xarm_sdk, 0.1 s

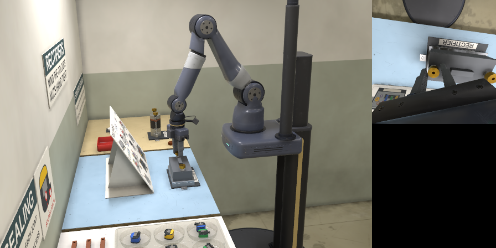R 393 52 93, 0 0 -100, -40 92 0, 33. Base. Camera 605 1718 771, -14 -94 -31, -99 16 -2
arm.set_servo_cartesian([393.5, 51.5, 92.8, -179.7, 0.0, -156.2])
arm.set_gripper_position(256)
base.move(0.0, 0.0, 0.0)

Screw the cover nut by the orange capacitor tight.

arm.set_servo_cartesian([393.5, 51.6, 92.9, -179.7, 0.0, -153.9])
arm.set_gripper_position(302)
base.move(0.1, 0.1, 0.0)
